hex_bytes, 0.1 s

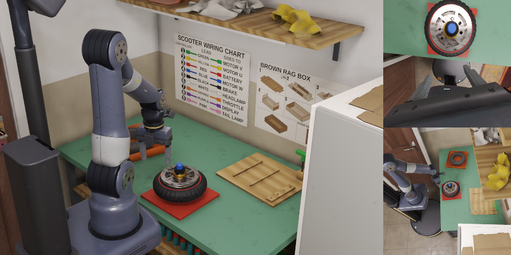R -130 849 1431, 1 100 1, 93 -1 -37, 80. Base. Camera 1060, 0 45 89, 100 1 0

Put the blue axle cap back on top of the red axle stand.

77A7C17BC8017FD7E1466800800800
